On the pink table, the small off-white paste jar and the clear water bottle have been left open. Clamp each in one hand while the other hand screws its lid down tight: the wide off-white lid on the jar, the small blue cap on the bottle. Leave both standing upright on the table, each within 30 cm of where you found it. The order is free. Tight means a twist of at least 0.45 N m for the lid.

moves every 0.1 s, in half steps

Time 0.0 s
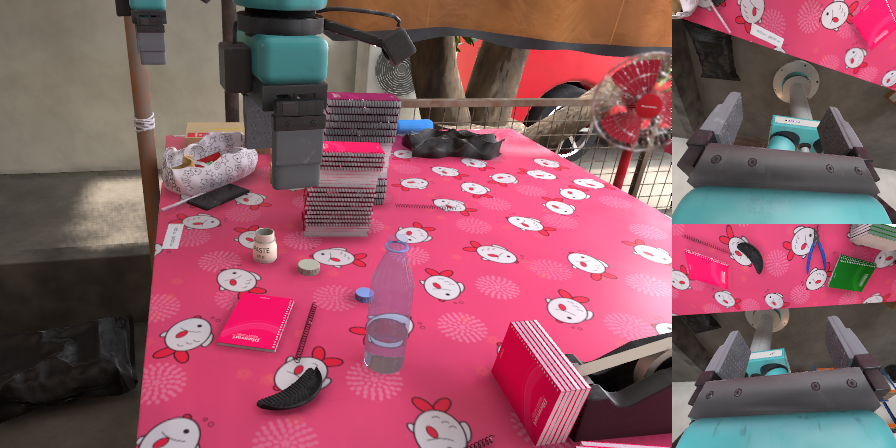C525 R492538368500600501535501406094 L425540492500600500536500407094

R500500500500500500497 L500500500500500500495
R495508511502494496500 L509514500499500502500
R486522531504484491497 L525536498500502504495
R476536553508474484500 L544562496502502505500
R467546571514464475497 L558582494502504505496
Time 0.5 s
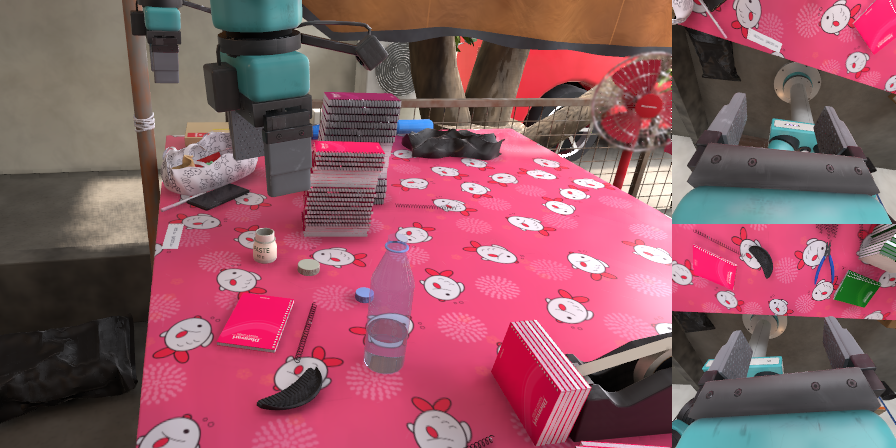C525 R488544377509599506548501412086 L432549492497600500535501406081

R462554582519456469500 L567594494500504504500
R460556585523454464497 L570594493501504503495
R460554587528454462500 L569596494500504500500
R459554589534454465497 L570598493501504498496
R456554590539460468500 L570598493499504497500
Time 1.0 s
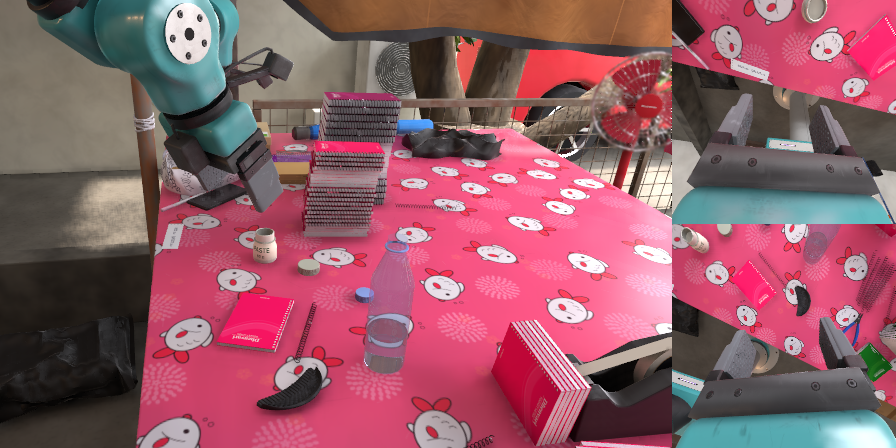C525 R478559399531587537579498439080 L450576490495600501531502405071

R456554590548472474497 L570594493500504496497
R453554593551478480500 L569594494501504494500
R452552590552480482500 L564588495501502494500
R448552593552478482497 L559580496500502496500
R450554594551472480500 L549572494500502496500
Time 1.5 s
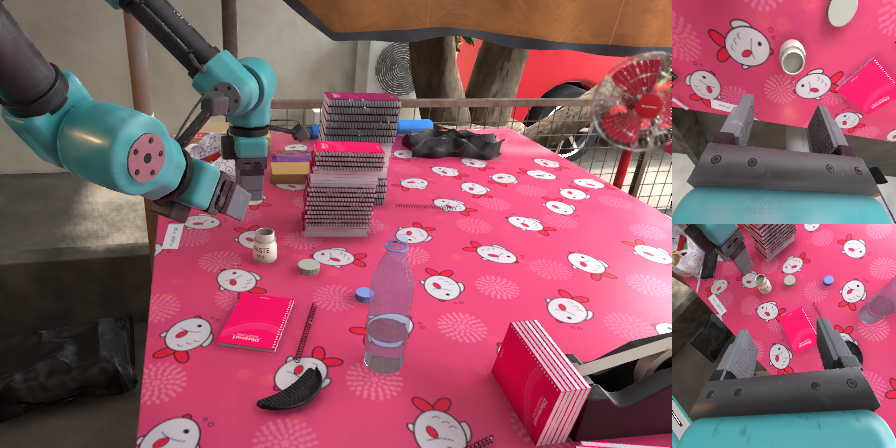C525 R465573424533554577591505458074 L468599488499600501529501404068

R448554593549470476500 L537562495
R445556596550472477500 L525550498499500497500
R445556594550476482500 L515538500
R452554586546480486500 L509520500
R461544570537486491500 L503504499500500500500
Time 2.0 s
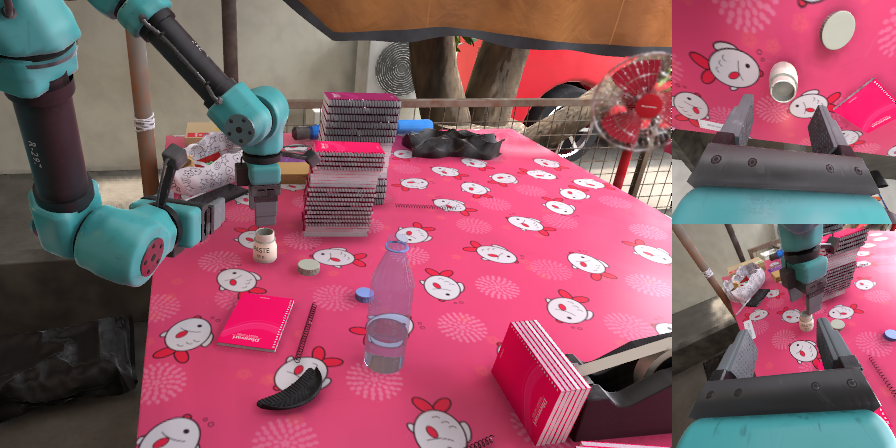C525 R452587448519512597598501481074 L473609488500600500529500404068

R471534553527492495500
R480524535517494497500
R489514519508496497500
hold
R499500502
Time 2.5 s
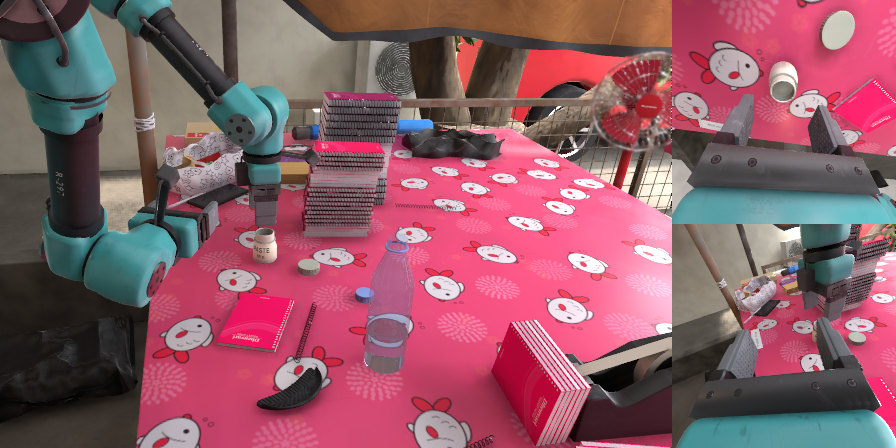C525 R448591455516501599599500484074 L473609488500600500529500404068

R500500500502500501500
hold
hold
L503524503
L506544505500500500491
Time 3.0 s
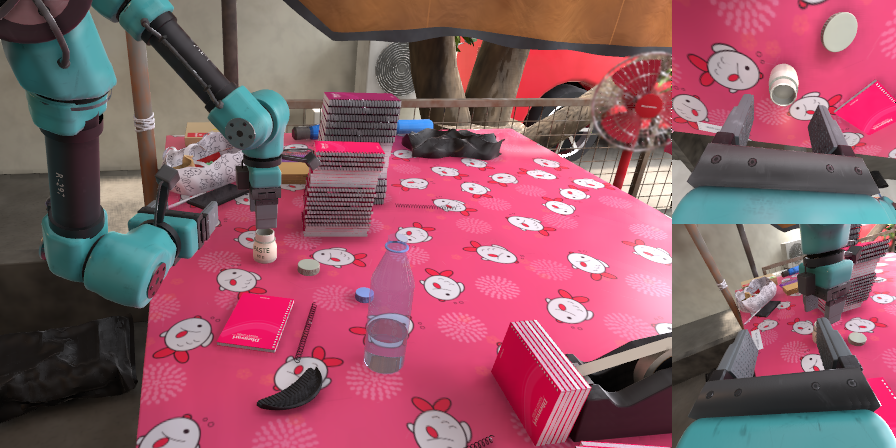C525 R448591455516500599599500484074 L473613488500600500529500404068

L505548504
L504538502500500500488
L502530501
L500520500500500500480
L500512500
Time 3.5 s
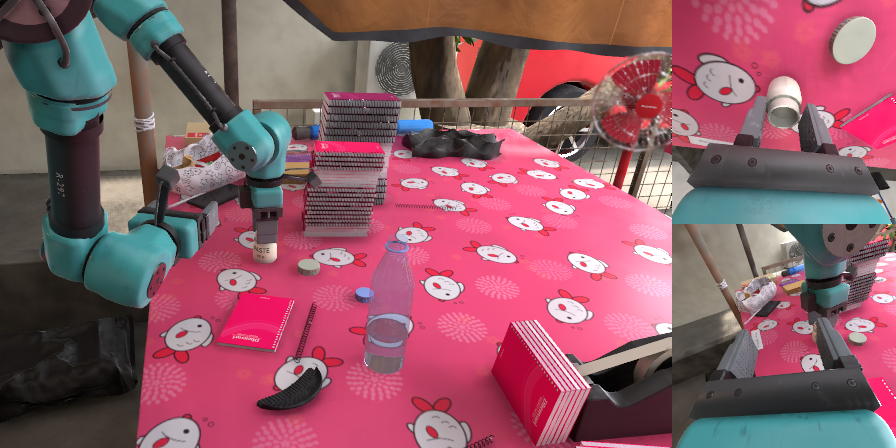C525 R448591455516500599599500484074 L474621489500600500529500404038

L500504500
hold
L500496500
L498472499500500500493
L492444494500502500504
L476424480500504500500
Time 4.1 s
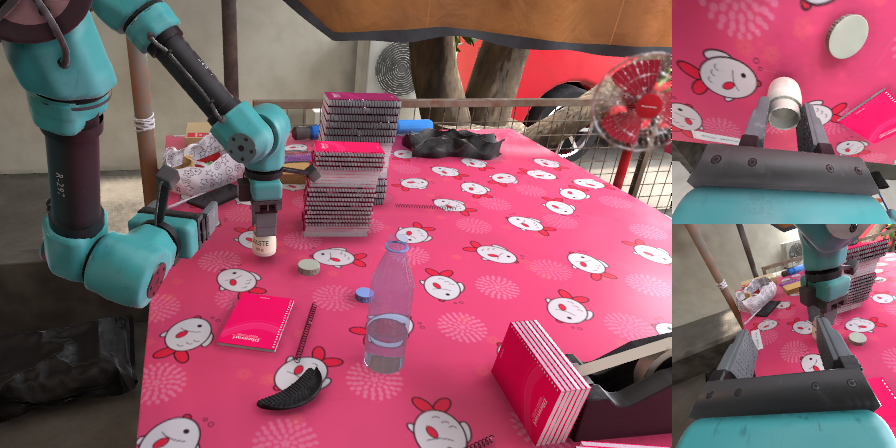C525 R448591455516500599599500484074 L473617489500600500529500404036

L459412465500506500500
L445410452500506500500
L437418446500506500500
L435422446500506500500
L440428448499506502500
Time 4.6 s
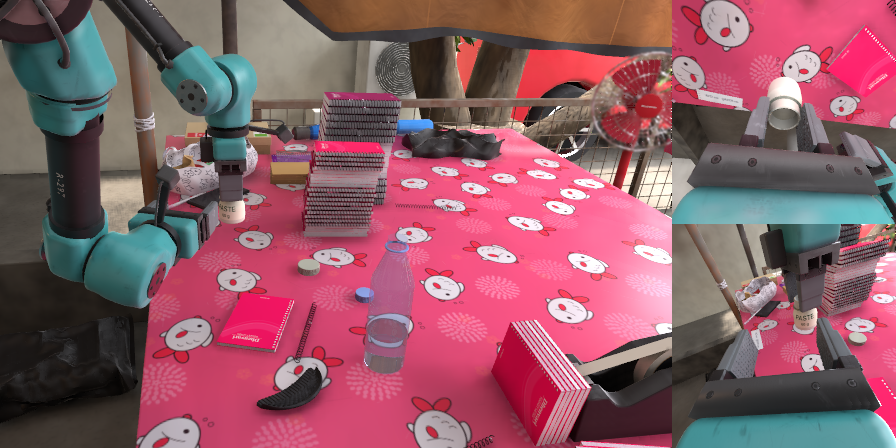C525 R448591455516500599599500484074 L458593476501600500523500403036

L453442458499506502500
L465456471
L479476484
L491490491
hold
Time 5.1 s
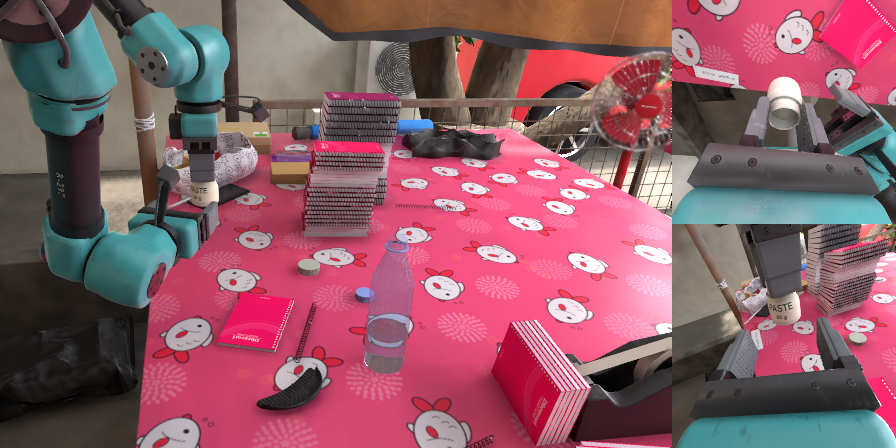C525 R448591455516500599599500484074 L450583469500600500520500402036

hold
R509502533
R518504566500500500494
R517504576
R515500568500500500491
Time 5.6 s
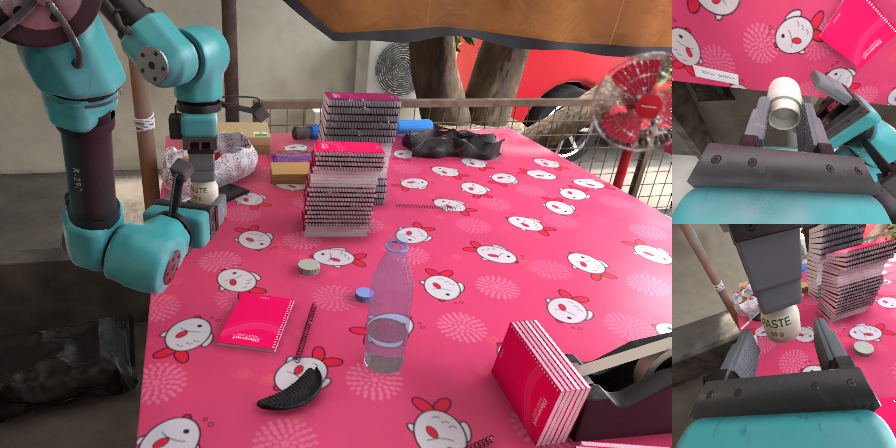C525 R451592465515500599599500485068 L450583469500600500520500402036

R509500553
R506500536498500499477
R503502517
hold
R502500501
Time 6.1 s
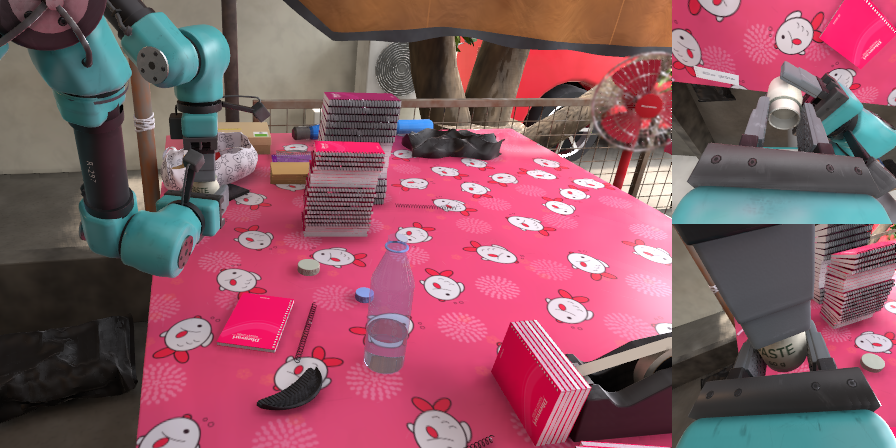C525 R452592474515500599599500485046 L451583469500600500520500402036

L498500499500500500512
hold
R502498501502502501490
hold
R501500498500500500500 L500498500
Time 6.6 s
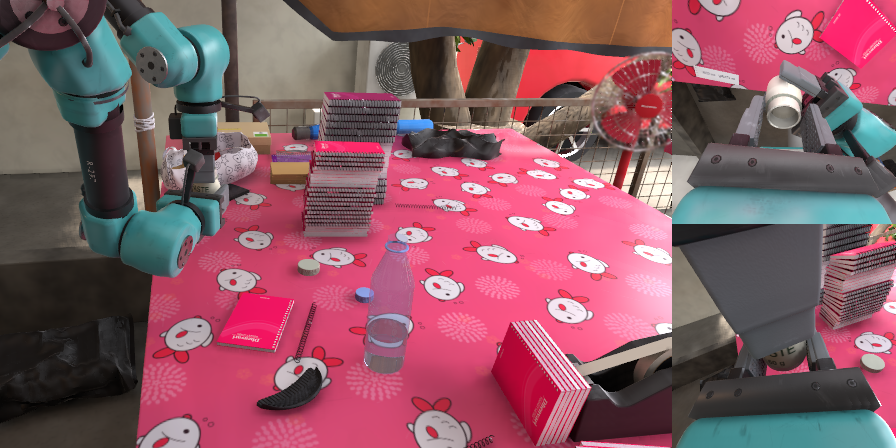C525 R452592474516500599599500484045 L450583469500600500520500402048

R501500498 L500482500
L506464501500500500503
L534456507
L567458513500498496503
R500500500 L596474520498496490500
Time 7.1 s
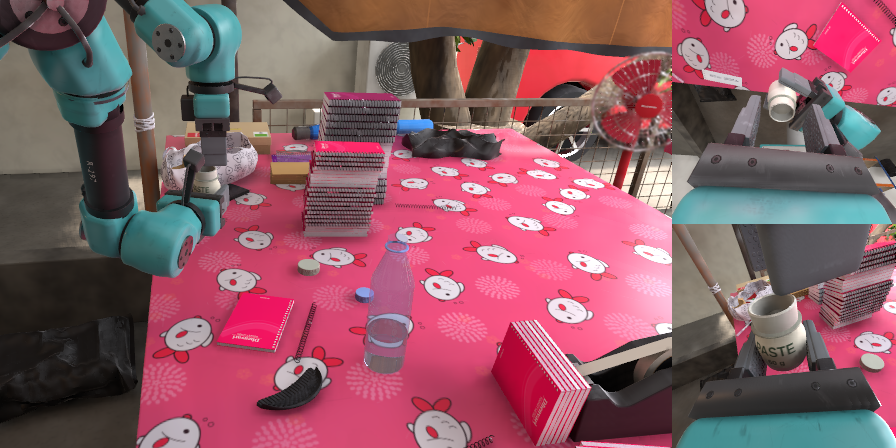C525 R452592474516500599599500484045 L458574470502600500521500402054

L614492524500496485503
L626502528501494483500
L622504528501494483500
L612524525500496485500
L592550521502498490505
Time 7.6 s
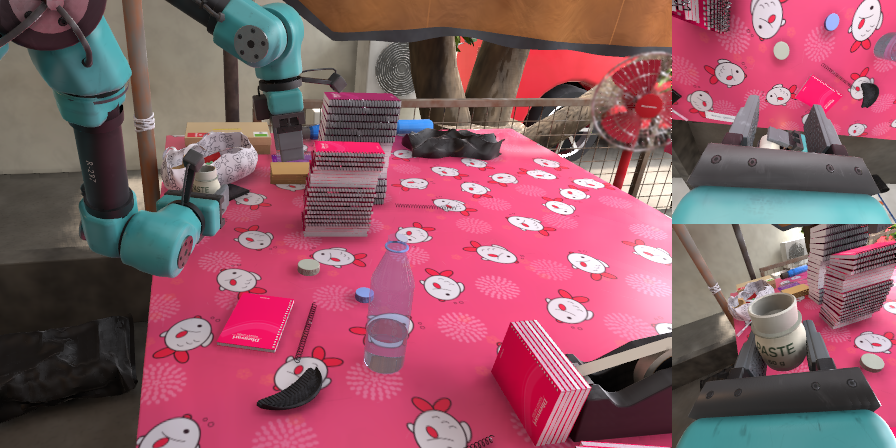C525 R452592474516500599599500484045 L489575477515599501525497403057

L556588513502502501500
L520614505501504512500
L500626500500504515500
L496622500500504515500
L496616500499504513500
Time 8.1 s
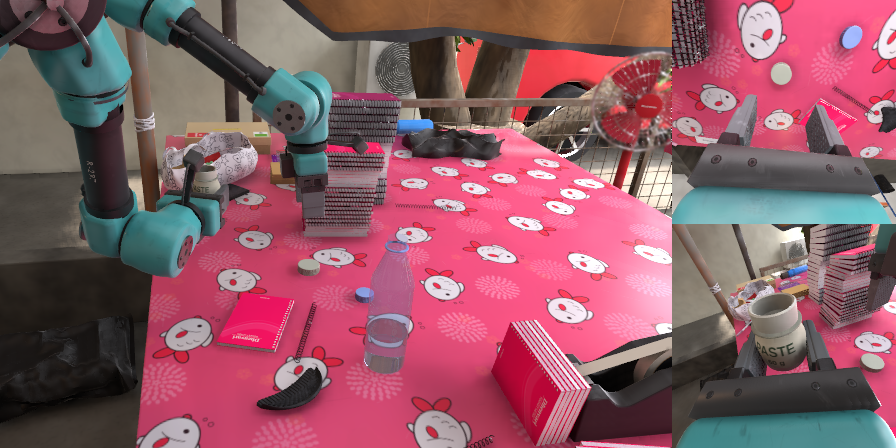C525 R452592474516500599599500484045 L496603479506600501522499403062

L498602499499504511503
L499576502499502506500
L498552499500500504500
L498528499
L500512500
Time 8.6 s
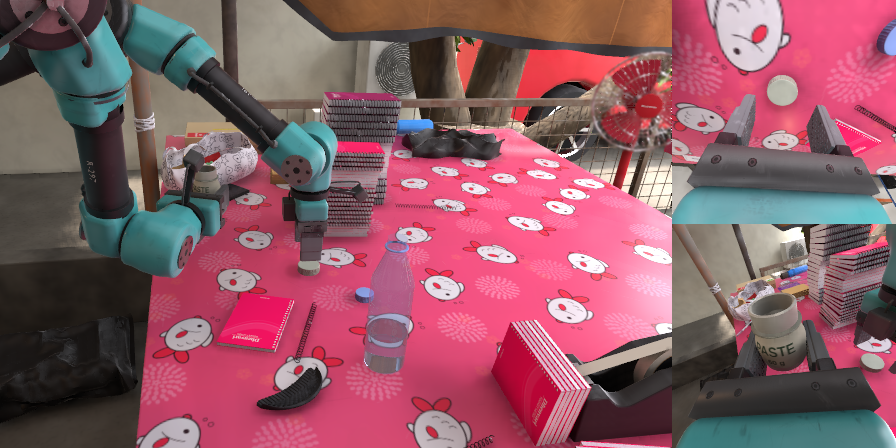C525 R452592474516500599599500484045 L495622479500600500521500402065

hold
L500500500
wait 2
L502520501
L501538503500500500496
L501542503
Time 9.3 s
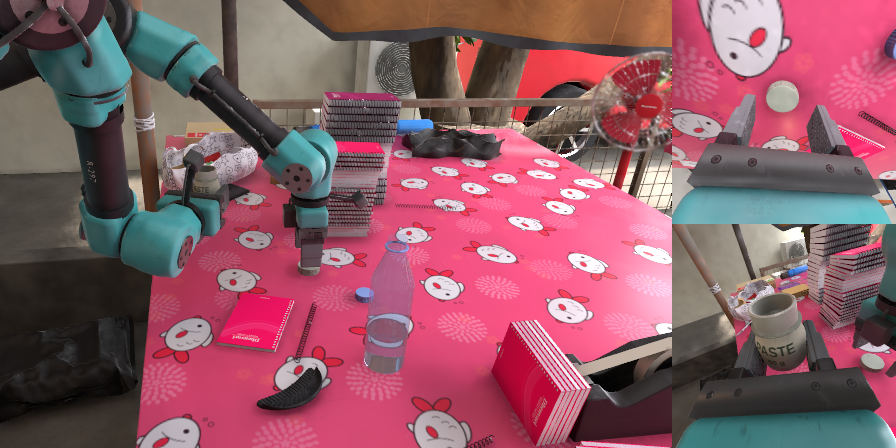C525 R452592474516500599599500484045 L495626479500600500521500402064

L503532503500500500494
L503526503
L501520503500500500460
L500510500500500500460
L500504500500500500460
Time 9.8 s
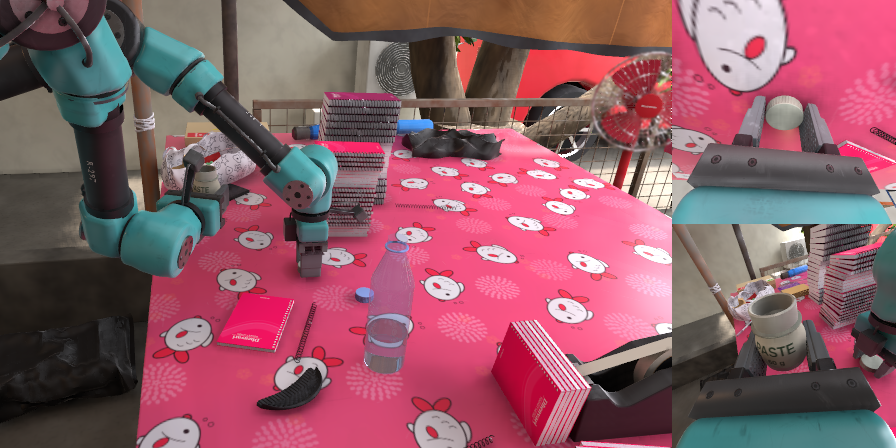C525 R452592474516500599599500484045 L496633480500600500521500402044

L500500500500500500460
L500496500500500500490
L500470500500500500490
L501438498501496498490
L503406499501482494500
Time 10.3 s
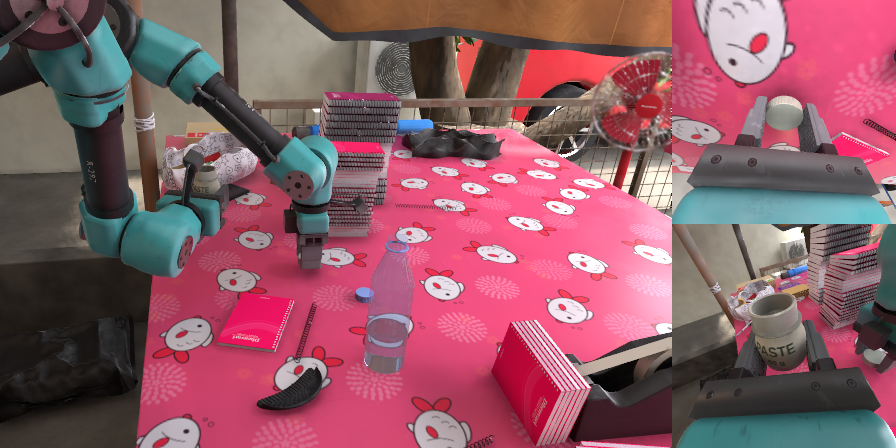C525 R452592474516500599599500484045 L496626480500600500522500402041

L502390501500466491500
L502380501499454488500
L501384498498450486500
L503382499496444485500
L502380501494440484500
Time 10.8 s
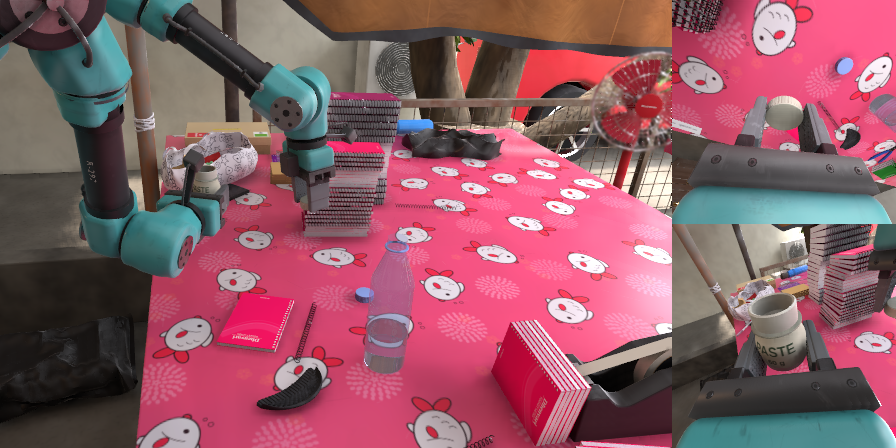C525 R452592474516500599599500484045 L496595480512599501560494420041

L498384499492438485500
L486390498489438486500
L449422487488442497500
L411458478488446508500
L388484475489448515500
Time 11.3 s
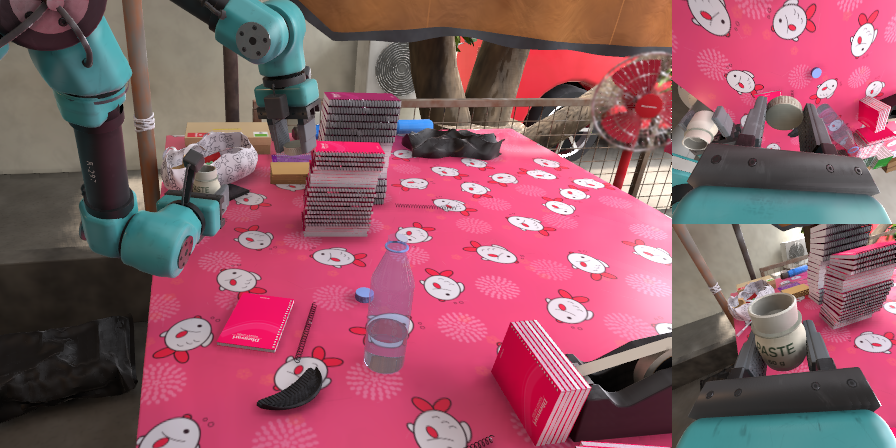C525 R452592474516500599599500484045 L486571477517598501592484465041

L382496474492452518500
L389504473496458518500
L396504476497466516500
L416504481498476514500
L436504486499482511500
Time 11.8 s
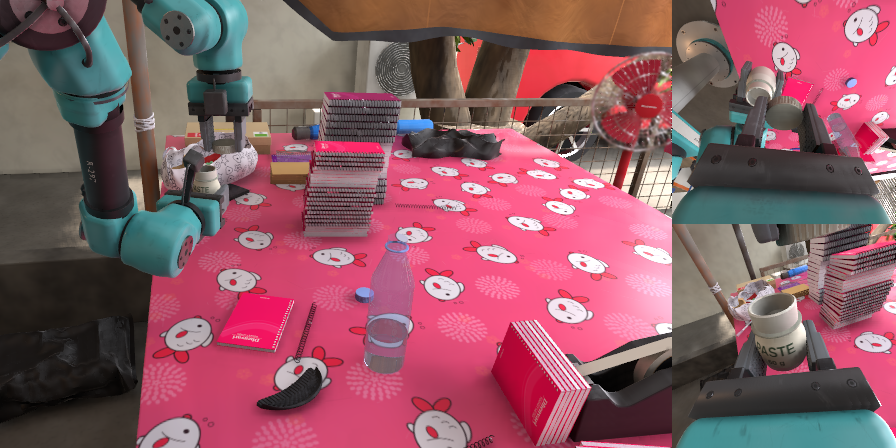C525 R452592474516500599599500484045 L460571471504600500600496499041

L455506488499490506500
L468504492498496504500
L484502497499498502500
hold
L500500500
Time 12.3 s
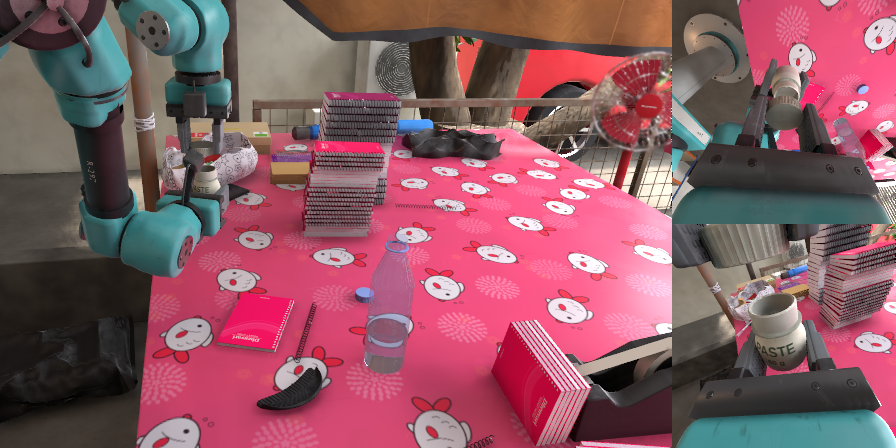C525 R452592474516500599599500484045 L450572469500600500600500506041

hold
hold
L502518501
L504536502
L504538502
L502526501
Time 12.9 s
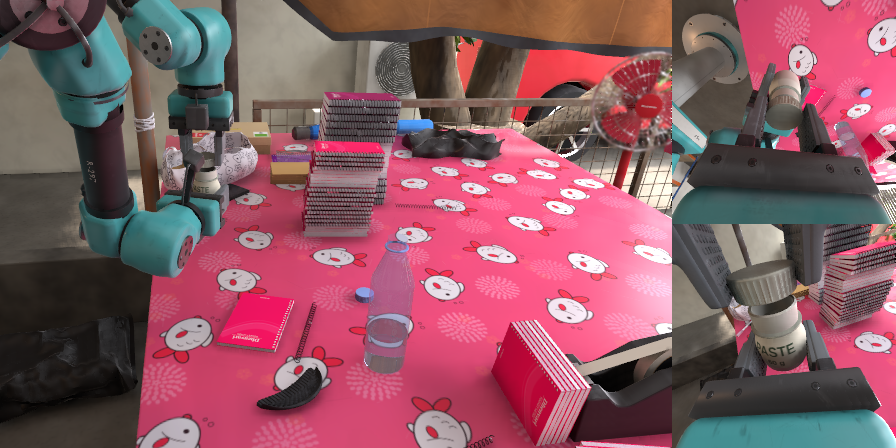C525 R452592474516500599599500484045 L451577469500600500600500506041

L501516498500490500500
L501510498500478500500
L498506499500474500500
L499504502500474500500
L499500502500476500500
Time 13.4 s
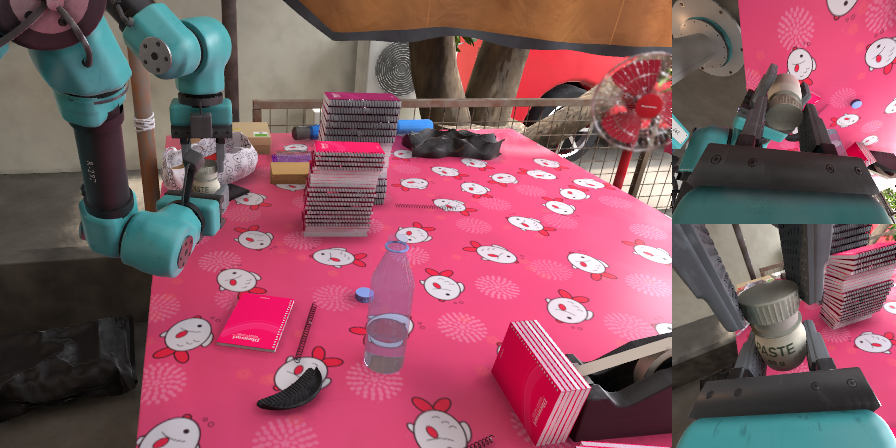C525 R452592474516500599599500484045 L451580469500600500597500523041

L501500503500474500500
L502500501500474500500
L503502499502476501500
L501502498502486501500
L498502499
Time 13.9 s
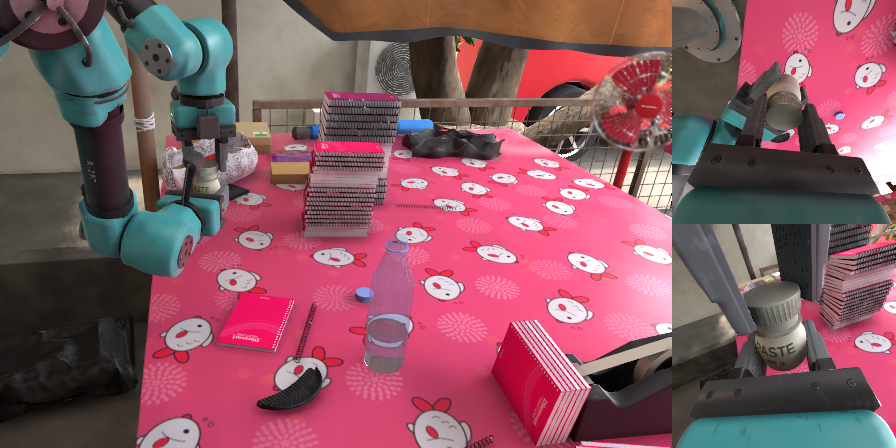C525 R452592474516500599599500484045 L451580469500600500590500543041

hold
hold
L500504500
L500508500500508500500
L500506500500544500500
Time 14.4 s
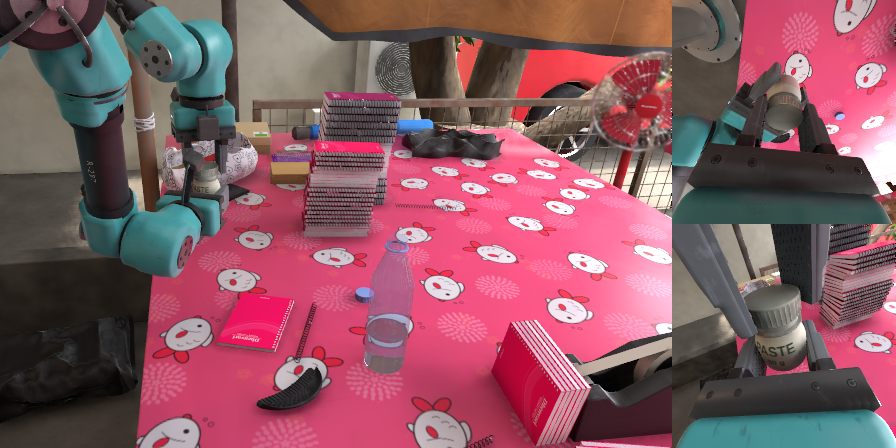C525 R452592474516500599599500484045 L451581469500600500591500541041

L497504501500582500500
L497504501500600500500
L499504502499606502500
L499504502499606502500
L499504502500606500500
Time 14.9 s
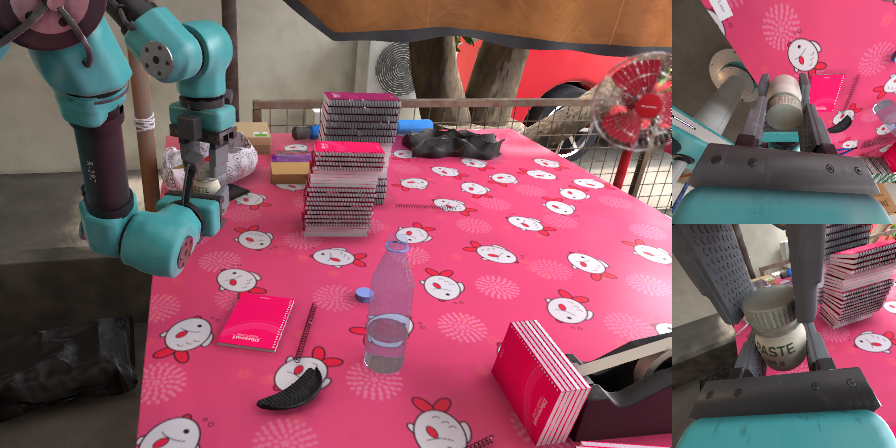C525 R452592474516500599599500484045 L451581469500600500590500456041

L499504502500606500500
L500504500500606500500
L500504500500608500500
L499504502500606500500
L499504502500606500500
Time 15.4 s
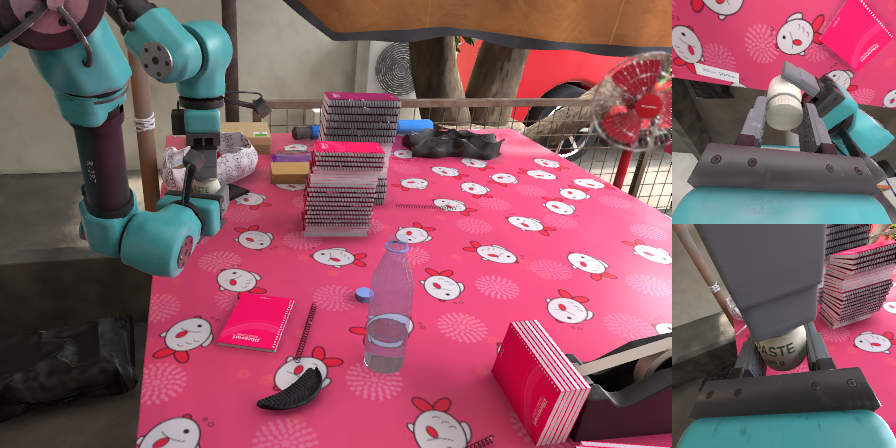C525 R452592474516500599599500484045 L451581469500600500513500401041

L499504502498606499500
L500504500498606499500
L500504500500606500500
L500504500500608500500
L500506500498606499500
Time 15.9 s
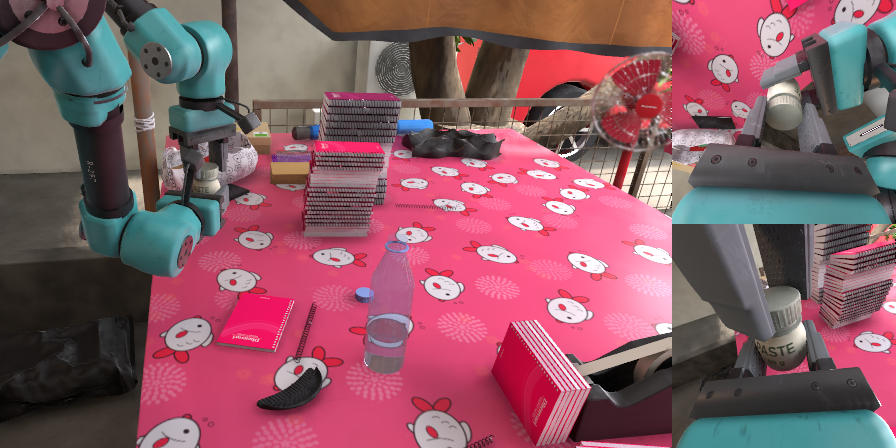C525 R452592474516501599599500484045 L451581469500600501426500433041

L500504500498608499500
L500504500500608500500
L500504500500606500500
L500506500499604502500
L500504500499606502500
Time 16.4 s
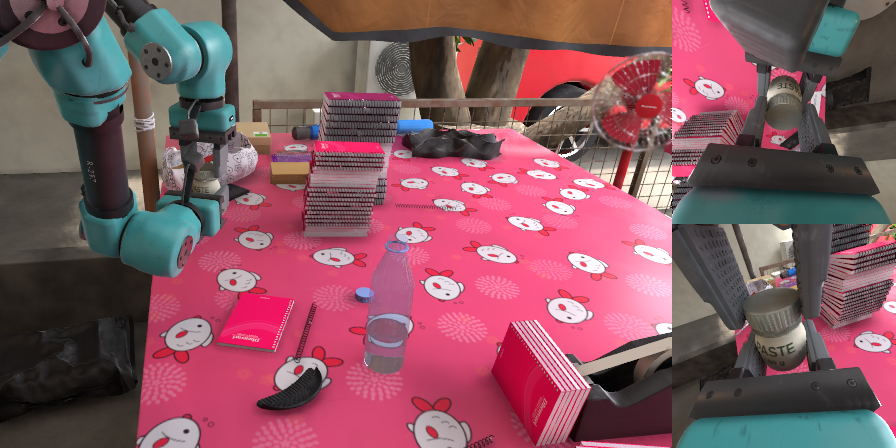C525 R452592474516500599599500484045 L451582469500600501401500515041

L500504500497604501500
L500504500498590499500
L500504500500574500500
L500504500500554500500
L498504499500538500500
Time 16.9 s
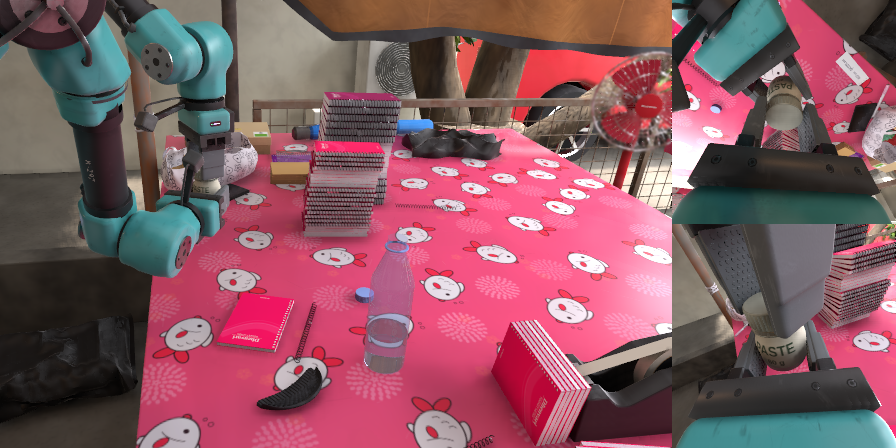C525 R452592474518500598598500482045 L452582469500600500444500583041

L498504499500522500500
hold
hold
R499498502500494500519
hold
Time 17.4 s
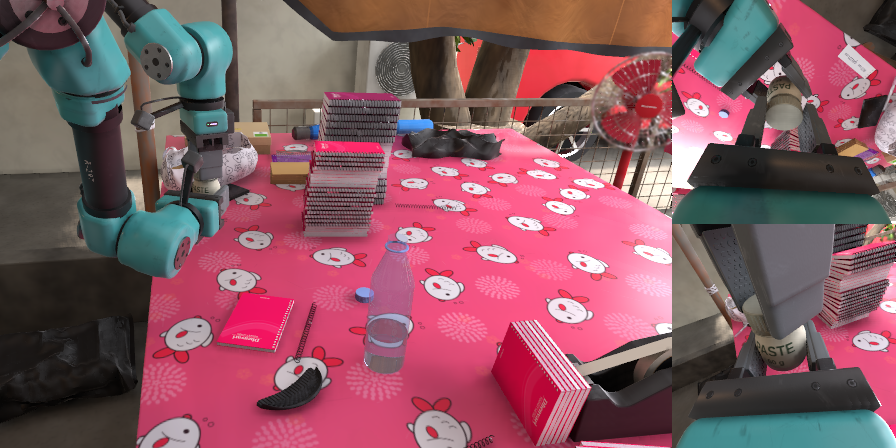C525 R452592474518500598598500482048 L451582469500600500450500587041

hold
L500500500500502500500
R499502493500500500505
R495500469
R494500438499500502505 L503500503500498500500
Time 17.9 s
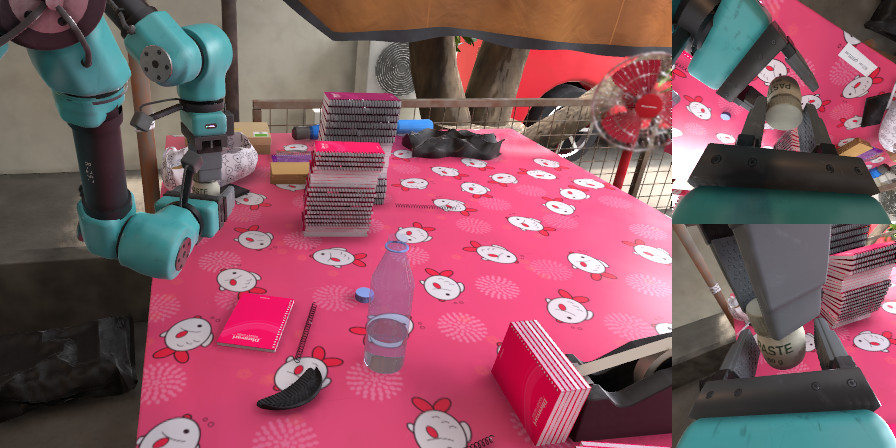C525 R452592471516500599599500484069 L451583469500600500453500588041

R509502409497502505500 L514510522500488500500
R532506398497506507505 L523522541500474500500
R561508398497510507500 L531532543500446500500
R585508407497514505504 L532536535500418500500
R598510413497516505500 L534538527500406500500
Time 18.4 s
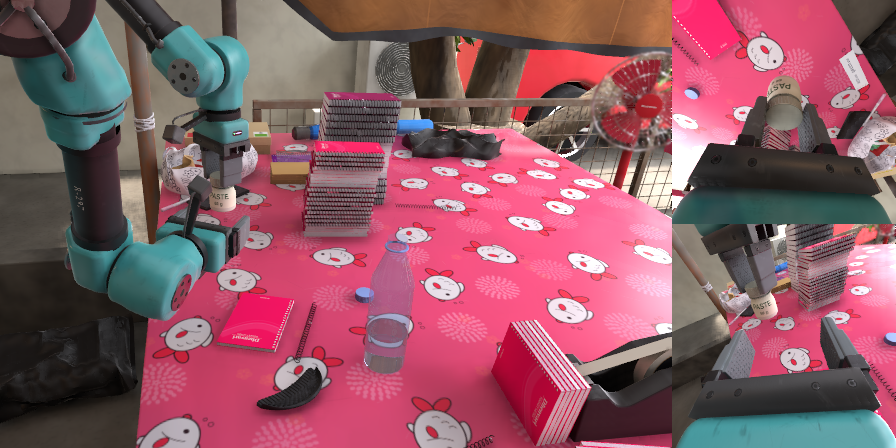C525 R464593446524503597597505476083 L457589478500600500422500563041

R596510417498514504505 L531536523500406500500
R599510416498512504500 L528536520501404498500
R598508418497512501505 L528534520501404498500
R596510417497514501500 L528532520501404498500
R597510415496514498500 L529534518500404500500
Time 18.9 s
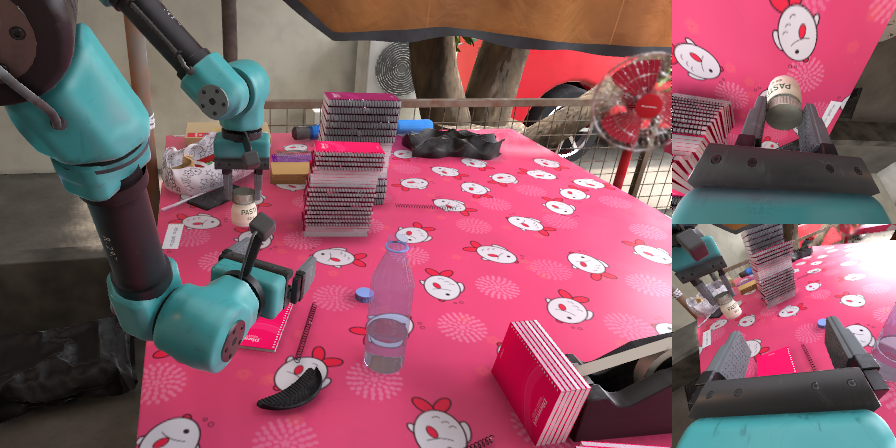C525 R490596423535506593593506465093 L465599484501600500402501479041

R597510415496512498500 L529536518499404497500
R598510417495512496500 L528540520499402497500
R587508430495512496500 L525544518500404500500
R580508442496510494500 L522554515499408502500
R561506473498506495500 L513558510499436502500
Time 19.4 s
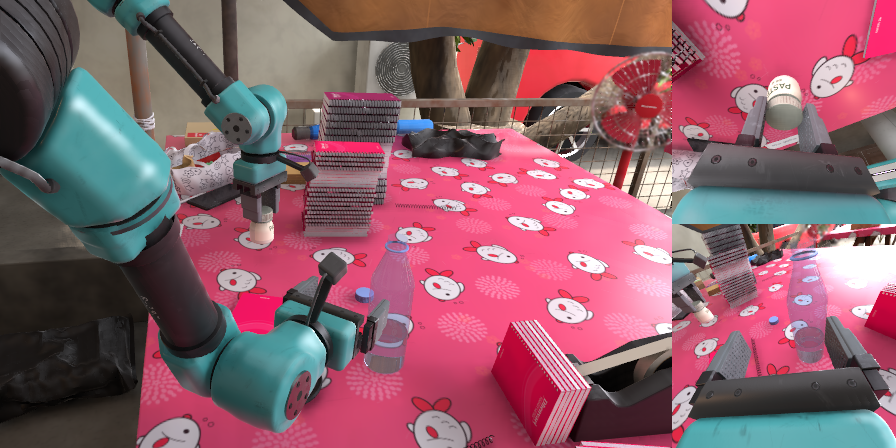C525 R513598404544508589590502456093 L472609488501600500448501415041

R545506499 L506556505499468502500
R523502506 L502544501500488500500
L500530500500496500513
L499514502500500500500
hold
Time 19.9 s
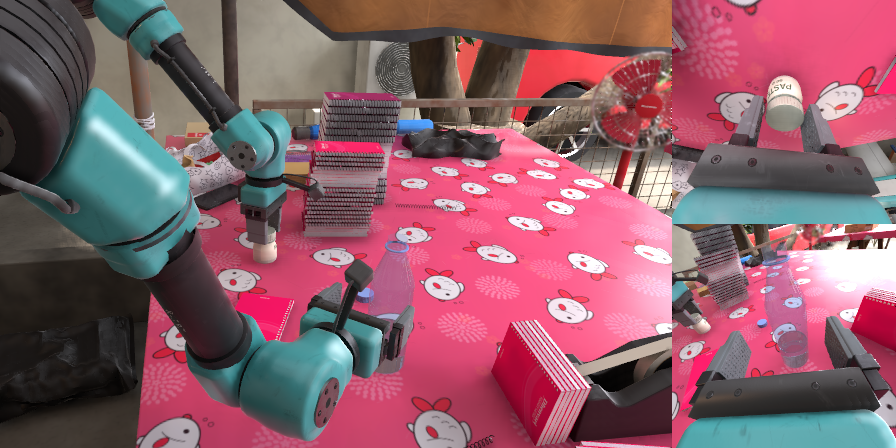C525 R521599403546507589589500454093 L473621489500600500469500405053

hold
L500496500
L500478500
L504460495
L528456482501498498500
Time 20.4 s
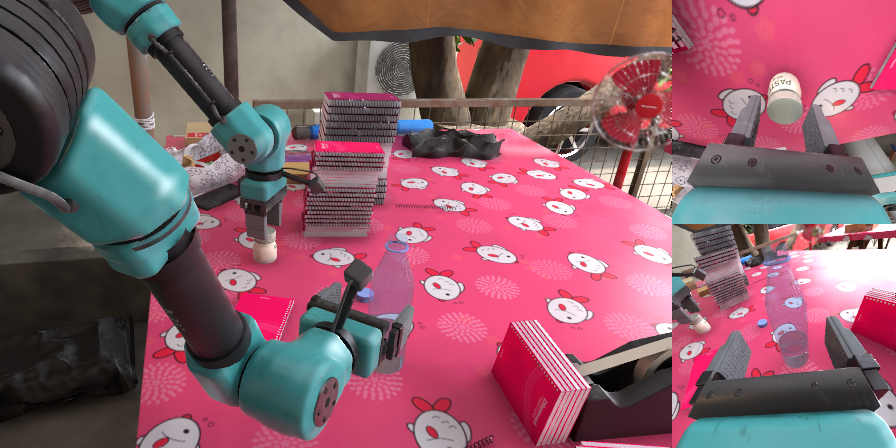C525 R521599403546507589589500454093 L474617489500600500469500405054

L555464466501494498500
L576486449502488501500
L589506442503482499500
L596516436501476498500
L595516438499474497500
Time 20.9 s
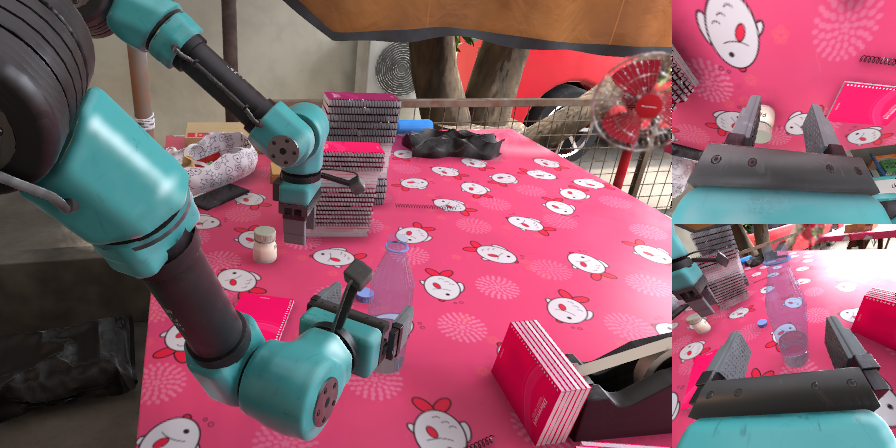C525 R521599403546507589589500454093 L494613476501600501482501402054

L597518437500472496500
L597516439499472493500
L585518445498476490500
L572520454498480490500
L553524467499488493500
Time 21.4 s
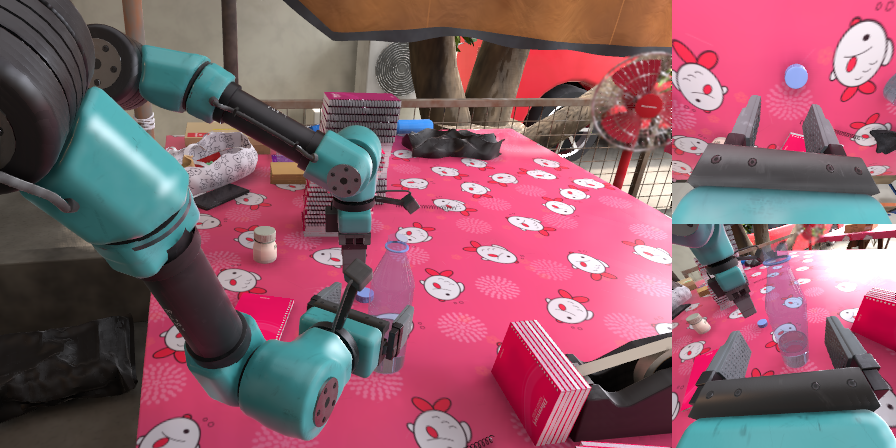C525 R521599403546507589589500454093 L516618462506600501504500400054

L532524479500494496500
L518516491
L508508497
hold
hold
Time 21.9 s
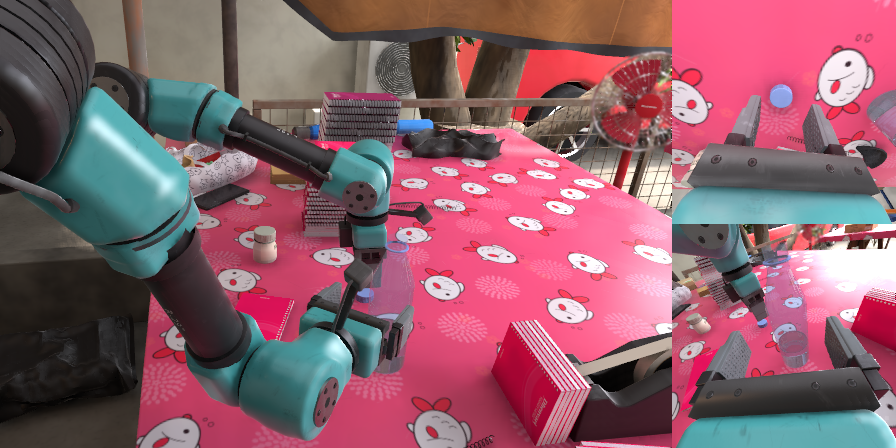C525 R521599403546507589589500454093 L523622458508600501508500400054

hold
R518508524 L503520503
R533514548500500500492 L506538505500500500497
R535512558 L505544504
R528506553500502500482 L502534501501500498496
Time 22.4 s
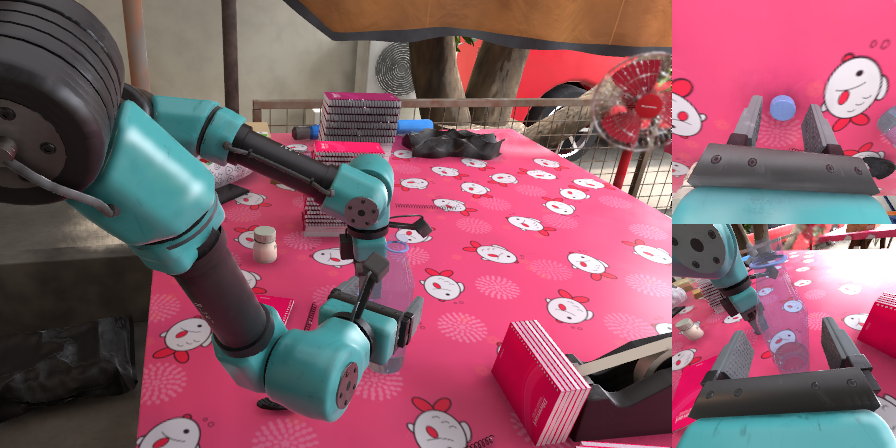C525 R527601412546507589589500454080 L523629458508600501508500400048

R522504543 L502526501
R516502532500500500474 L502520501500500500460
R508500515 L500510500500500500460
L500504500500500500461
hold
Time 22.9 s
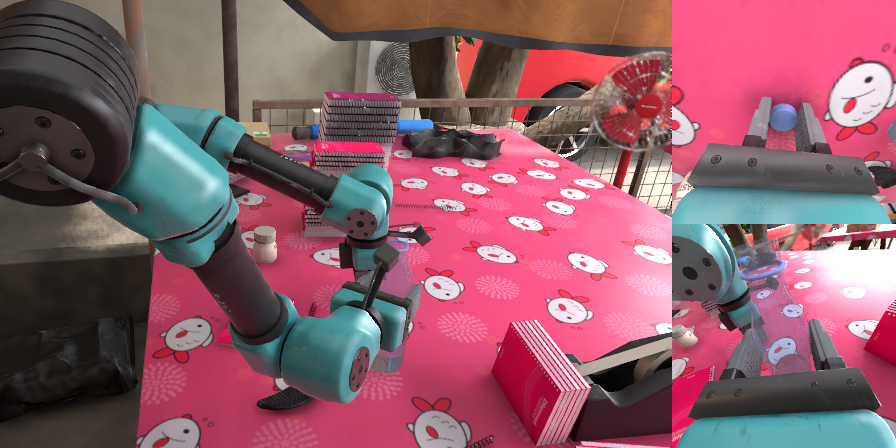C525 R530601418546507588589500454056 L524633458509600501508500400032

R498498499 L500494500
R492482503 L497466501500498500500
R483460508 L494432499500494500500
R466444515501500498493 L479402497498478504500
R452444522 L465390495498460508500
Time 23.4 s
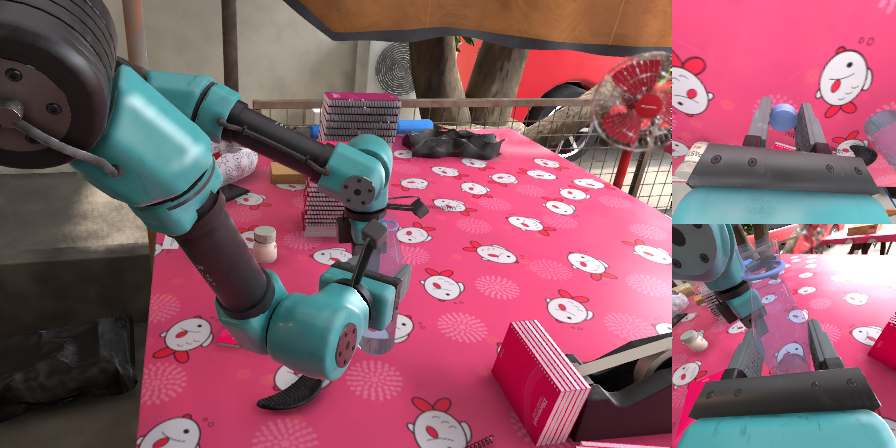C525 R526594419546507588589500454055 L522620458508600501516500401031

R437452530 L455380497500446509500
R430468532 L452384495500438509500
R434476529 L450384494502432510500
R444478525500500500500 L451382492503428508500
R459484521 L458382485505426504500
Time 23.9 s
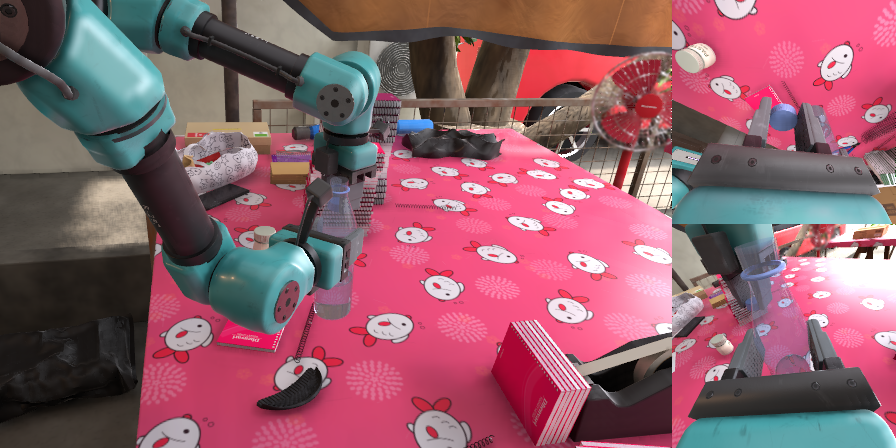C525 R508585428546507588589500453055 L508585456498600504573504431031

R471488515 L471384473504426500500
R483494508 L494392451503428493500
R495498502 L513402433503432488500
L516412419501438487500
L507426417501448489500
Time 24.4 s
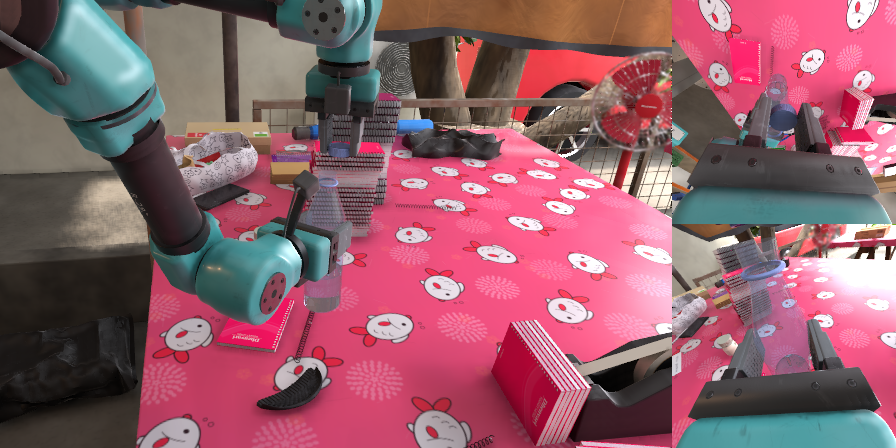C525 R505584429546507588589500454055 L508557440503600506599498487031

L492456426502464496500
L479484440503478503500
L475498458502488505500
L482500472
L491502487501498503500
